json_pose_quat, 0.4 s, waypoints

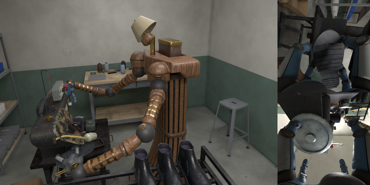R 763 -258 1169, 17 99 0, -69 12 71, 195, tips 0 -108 179, 110 0 179, 0 110 179, -110 0 179. L 761 358 927, 22 -92 -32, 80 -1 60, 96, tips 0 77 178, 39 -7 178, 2 -38 178, -75 12 178. Base. Camera 635 1615 1823, -26 -90 -36, -96 29 -4
{"right": {"position": [0.763, -0.258, 1.169], "rotation": [0.323, -0.214, 0.674, 0.629], "gripper": 0.195, "thumb": [0.000, -0.108, 0.179], "index": [0.110, 0.000, 0.179], "middle": [0.000, 0.110, 0.179], "ring": [-0.110, 0.000, 0.179]}, "left": {"position": [0.761, 0.358, 0.927], "rotation": [0.551, 0.688, 0.435, -0.186], "gripper": 0.096, "thumb": [0.000, 0.077, 0.178], "index": [0.039, -0.007, 0.178], "middle": [0.002, -0.038, 0.178], "ring": [-0.075, 0.012, 0.178]}, "base": [0.000, 0.000, 0.000]}

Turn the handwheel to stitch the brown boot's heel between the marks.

{"right": {"position": [0.804, -0.263, 1.241], "rotation": [0.326, -0.209, 0.676, 0.627], "thumb": [0.000, -0.113, 0.177]}, "left": {"position": [0.759, 0.358, 0.927], "rotation": [0.549, 0.691, 0.432, -0.184], "gripper": 0.081, "thumb": [0.002, 0.043, 0.172], "index": [0.001, 0.020, 0.154], "middle": [-0.019, 0.003, 0.153], "ring": [-0.036, -0.024, 0.169]}, "base": [0.001, 0.000, 0.000]}
